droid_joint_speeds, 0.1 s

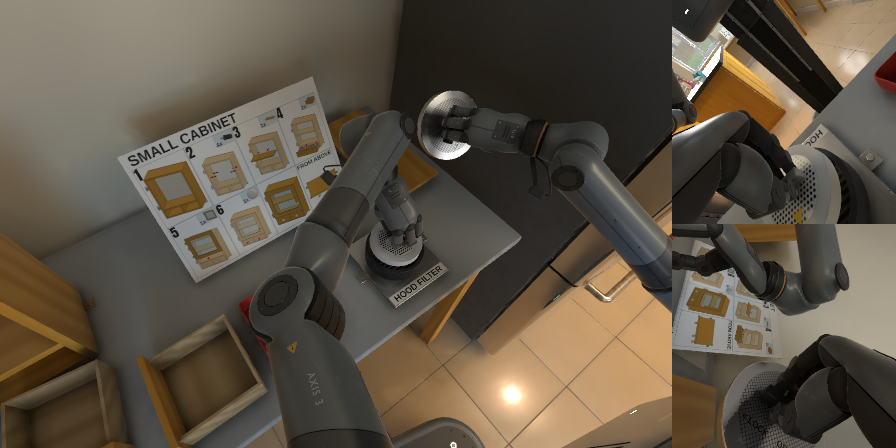R joints 8 36 -8 121 51 -38 -55, 637 -201 237, 84 3 -55, 24 87 42, 7, tips 17 35 123, 25 59 125, 6 58 125, -13 57 121. L joints 67 15 -54 60 100 -105 -118, 532 -32 100, 0 -16 -99, 99 15 -2, 6, tips 17 -35 123, 24 -57 125, 6 -57 125, -13 -54 120. Torso joints 670. Base. Camera 194 233 745, 53 -21 -82, -38 -92 -1

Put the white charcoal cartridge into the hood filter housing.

[0.00, 0.00, 0.00, 0.00, 0.00, 0.00, 0.00, 1.00, 0.000, 0.000, 0.000, 0.000, 0.000, 0.000, 0.000, 0.000, 0.000, 0.000, 0.000, 0.000, 0.01, -0.09, 0.08, -0.30, 0.09, -0.05, -0.18, 1.00, 0.000, 0.000, 0.000, 0.000, 0.000, 0.000, 0.000, 0.000, 0.000, 0.000, 0.000, 0.000, 0.000, 0.000, 0.000, 0.00]
